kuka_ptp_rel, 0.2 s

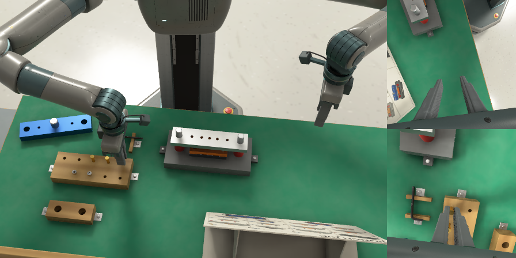R joints 96 41 -99 113 -88 84 -11, 555 -193 913, 0 0 -100, 99 -14 0, 10. L joints 114 63 -99 114 -75 97 -57, 516 368 1057, 0 0 -100, -95 31 0, 41. Torso joints 665. Base. Camera 1268 0 2117, -56 1 -83, 2 100 0

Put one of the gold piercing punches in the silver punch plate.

R: PTP_REL {A1 2.00, A2 0.05, A3 1.36, A4 -0.06, A5 2.41, A6 1.92, A7 -0.19}
R: GRIP(0.0)
